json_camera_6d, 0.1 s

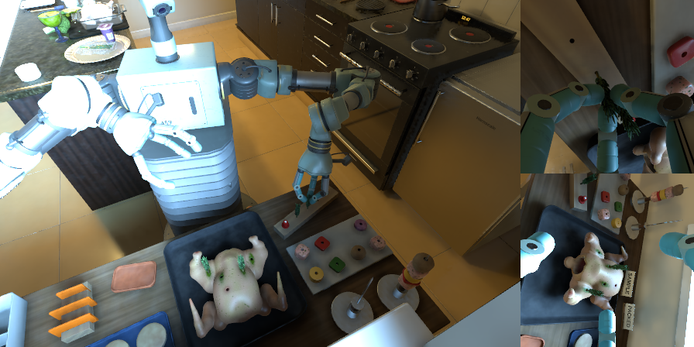R -171 -27 655, 79 52 32, 15 34 -93, 100, tips 0 -58 147, 50 29 147, -50 29 147. L 139 68 836, -8 87 48, 65 41 -64, 9, tips 0 12 146, 10 -6 146, -12 -7 146. Base. Camera 739, -4 -68 -74
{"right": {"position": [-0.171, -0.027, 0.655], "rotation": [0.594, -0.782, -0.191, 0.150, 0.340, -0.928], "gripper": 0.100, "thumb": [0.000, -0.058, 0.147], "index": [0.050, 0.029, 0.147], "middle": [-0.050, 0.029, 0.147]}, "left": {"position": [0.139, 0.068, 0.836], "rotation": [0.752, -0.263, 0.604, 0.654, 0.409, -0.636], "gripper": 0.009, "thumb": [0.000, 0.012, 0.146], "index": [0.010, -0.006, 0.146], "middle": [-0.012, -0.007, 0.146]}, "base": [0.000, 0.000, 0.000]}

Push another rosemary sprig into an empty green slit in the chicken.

{"right": {"position": [-0.172, -0.027, 0.655], "rotation": [0.594, -0.782, -0.191, 0.150, 0.340, -0.928], "gripper": 0.100, "thumb": [0.000, -0.059, 0.147], "index": [0.050, 0.029, 0.147], "middle": [-0.051, 0.029, 0.146]}, "left": {"position": [0.136, 0.049, 0.816], "rotation": [0.750, -0.264, 0.607, 0.657, 0.407, -0.634], "gripper": 0.000, "thumb": [0.000, 0.004, 0.143], "index": [-0.001, 0.000, 0.140], "middle": [-0.002, 0.000, 0.141]}, "base": [0.000, 0.000, 0.000]}
